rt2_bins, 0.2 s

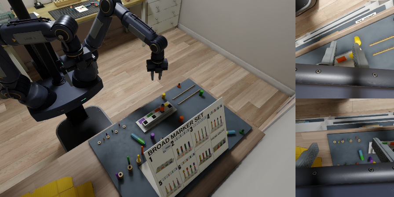R 371 70 1186, 0 0 -100, 0 100 0, 110. L 441 439 1007, 0 0 -100, 52 85 0, 31. Base. Camera 963 -65 1726, -47 40 -78, 63 77 2

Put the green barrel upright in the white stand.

0 128 128 128 128 128 128 0 147 102 120 128 129 72 182 128 128 128
